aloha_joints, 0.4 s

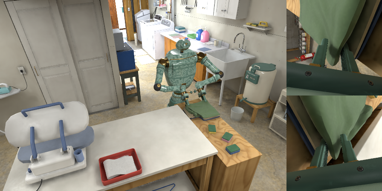R joints 60 32 -97 115 28 -102 39, 474 -101 -4, 79 -1 -62, 62 -1 79, 26. L joints 60 34 -99 117 27 -99 39, 470 109 -6, 79 -1 -62, -62 0 -79, 26. Torso joints 341. Base. Camera 2010 -907 1162, -84 17 -51, 25 97 -8
[1.050, 0.588, -1.724, 2.039, 0.476, -1.737, 0.673, 0.24, 1.039, 0.552, -1.699, 2.014, 0.497, -1.772, 0.676, 0.24, 0.341, 0.000, 0.000, 0.000]

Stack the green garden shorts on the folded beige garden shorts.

[1.044, 0.590, -1.722, 2.050, 0.477, -1.749, 0.677, 0.24, 1.033, 0.552, -1.697, 2.022, 0.497, -1.783, 0.680, 0.24, 0.341, 0.000, 0.000, 0.000]
